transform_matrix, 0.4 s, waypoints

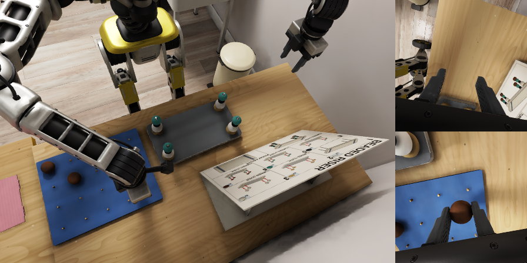R 532 -207 61, 0 0 -100, 100 2 0, 35. L 377 370 175, 0 0 -100, 100 4 0, 53. Base. Camera 682 -173 740, -32 26 -91, 42 90 11
right matrix: -0.023 1.000 0.002 0.532 1.000 0.023 0.001 -0.207 0.001 0.002 -1.000 0.061; gripper: 0.035
left matrix: -0.042 0.999 -0.002 0.377 0.999 0.042 0.000 0.370 0.000 -0.002 -1.000 0.175; gripper: 0.053
base: 0.000 0.000 0.000

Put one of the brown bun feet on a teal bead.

right matrix: -0.199 0.980 -0.004 0.504 0.980 0.199 -0.002 -0.143 -0.001 -0.004 -1.000 0.120; gripper: 0.028
left matrix: -0.042 0.999 -0.001 0.377 0.999 0.042 0.000 0.370 0.000 -0.001 -1.000 0.176
